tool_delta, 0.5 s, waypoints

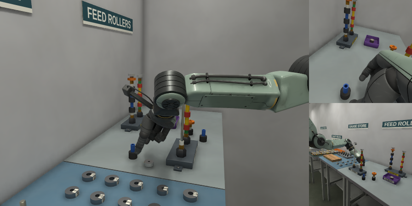R -30 286 638, -40 91 15, 34 0 94, 32, tips 19 21 149, 20 92 150, 8 52 89, -13 48 80. Base. Camera 338, 0 23 97, 100 -2 0

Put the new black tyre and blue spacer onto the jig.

R497498505501500500498t500502500i500497500m500500500r500500500 B500500500
